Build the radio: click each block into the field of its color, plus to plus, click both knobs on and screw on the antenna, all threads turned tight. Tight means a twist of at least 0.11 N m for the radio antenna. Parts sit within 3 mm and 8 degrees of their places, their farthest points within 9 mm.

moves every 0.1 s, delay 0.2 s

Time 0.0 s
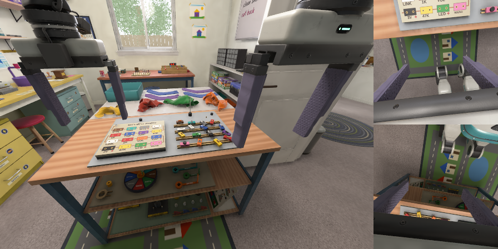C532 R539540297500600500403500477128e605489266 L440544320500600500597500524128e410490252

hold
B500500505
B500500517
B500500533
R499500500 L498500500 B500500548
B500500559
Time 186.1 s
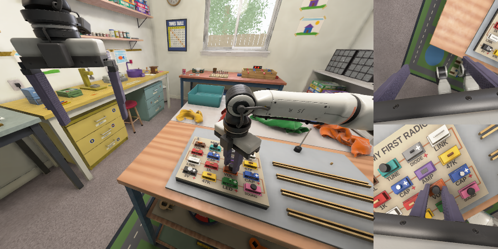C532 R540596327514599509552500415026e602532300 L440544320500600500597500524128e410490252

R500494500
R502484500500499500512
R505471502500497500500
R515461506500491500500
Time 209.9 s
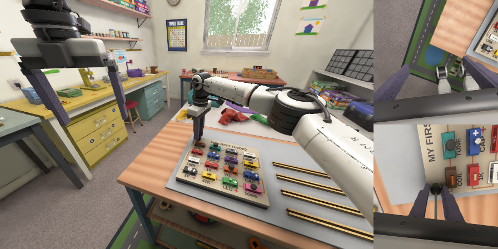C532 R513598373500600500447500415029e559534314 L440544320500600500597500524128e410490252

R500500500500454500500
R500500500500447500500
R500500500500444500500
R500500500500443500500
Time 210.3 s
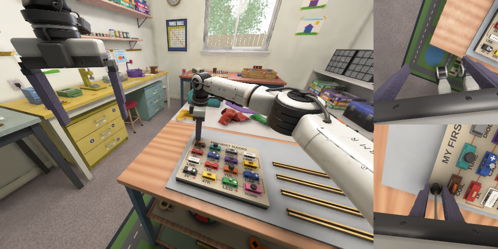C532 R513598373500600500507500400029e559535314 L440544320500600500597500524128e410490252

R500501500500444500500
R500501500500444500500
R500500500500443500500
R500499500500443500500
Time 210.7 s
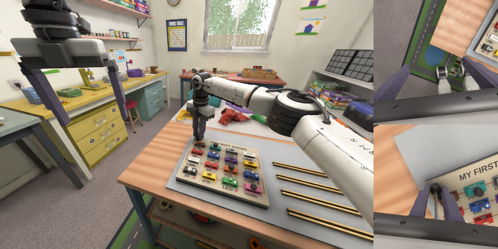C532 R513599373500600500580500440029e559535314 L440544320500600500597500524128e410490252

R500500500500444500500
R500500500500444500500
R500500500500444500500
R500500500500444500500
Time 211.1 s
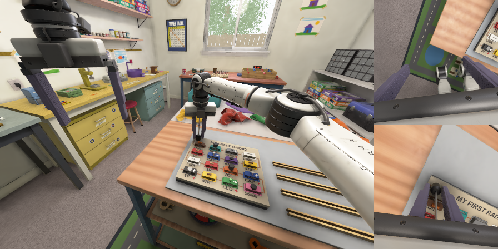C532 R513598373500600500598500522029e558536314 L440544320500600500597500524128e410490252

R500500500500443500500
R500500500500443500500
R500500500500444500500
R500500501500444500500
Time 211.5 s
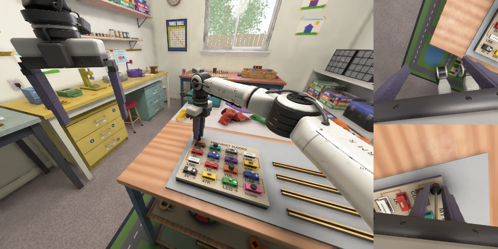C532 R513598373500600500547500588029e559536314 L440544320500600500597500524128e410490252

R500500501500444500500
R500500500500444500500
R500500499500443500500
R500500500499443500500
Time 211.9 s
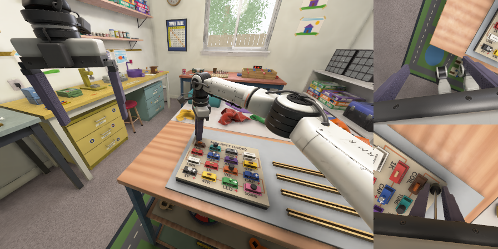C532 R513598373500600500464500593029e559537314 L440544320500600500597500524128e410490252

R500500500499444500500
R500500500500444500500
R500500500500444500500
R500500500500445500500
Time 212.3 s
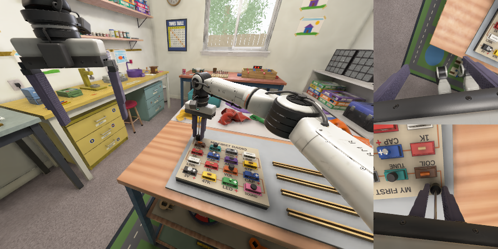C532 R513598373500600500406500534029e559537314 L440544320500600500597500524128e410490252

R500501500500448500496
R501500500500462500500
R500500500500477500500
R500500500500489500500
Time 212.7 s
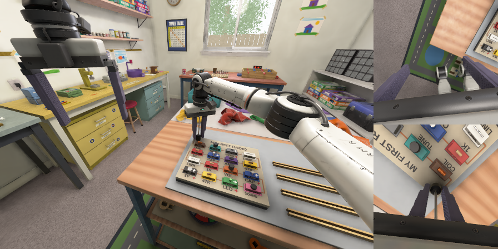C532 R513599373500600500407500462029e559537314 L440544320500600500597500524128e410490252

hold
R500500500500500500496
hold
R500500500500500500496
R500500500500500500505
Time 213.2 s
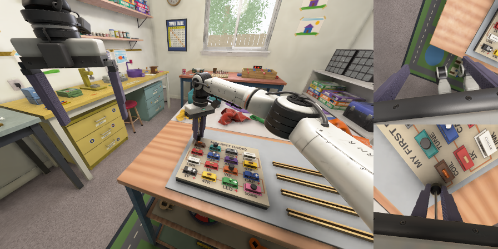C532 R513598373500600500412500453024e559537314 L440544320500600500597500524128e410490252

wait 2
R500500500500507500500
R500500500500517500500
R500500500500533500500
R500500500500546500500
R500500500500553500500
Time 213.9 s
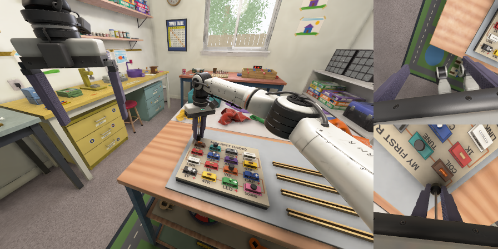C532 R513599373500600500402500479024e559537314 L440544320500600500597500524128e410490252

R500500500500556500500
R500500500500556500500
R500500500500556500500
R500500500500557500500e498496501
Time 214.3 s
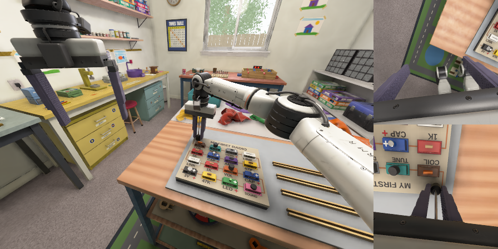C532 R513599373500600500418500558024e559537314 L440544320500600500597500524128e410490252

R500500500500557500500
R500500500500556500500
R500500500500556500500
R500500500500557500500
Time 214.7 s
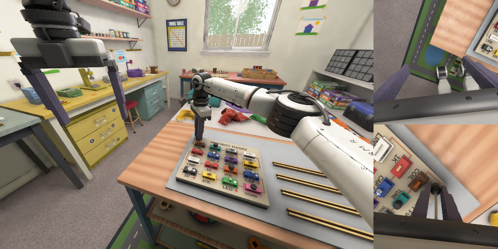C532 R513599373500600500491500600024e559536314 L440544320500600500597500524128e410490252

R500500500500557500500
R500500500500556500500
R500500500500556500500
R500500500500556500500
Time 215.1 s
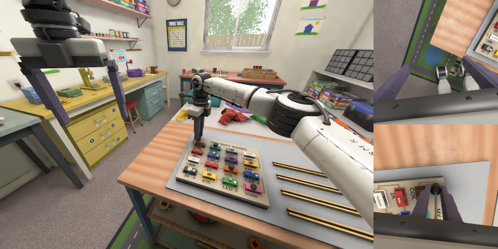C532 R513599373500600500569500572024e559536314 L440544320500600500597500524128e410490252

R500500500500557500500
R500500500500557500500
R500500500500556500500
R500500500500556500500
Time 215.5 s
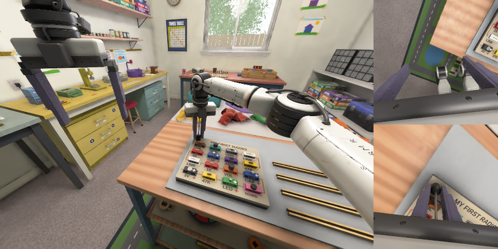C532 R513599373500600500600500494024e559536314 L440544320500600500597500524128e410490252

R500500500500557500500
R500500500500557500500
R500500500500556500500
R500500500500556500500
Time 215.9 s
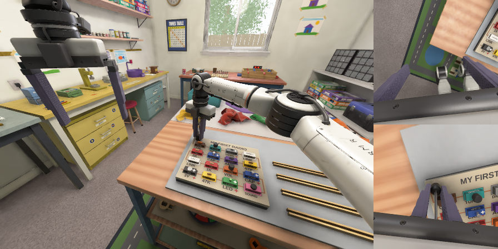C532 R513599373500600500561500421024e559536314 L440544320500600500597500524128e410490252

R500500500500556500500
R500500500500556500500
R500500500500553500500e501496499
R500500500500539500505
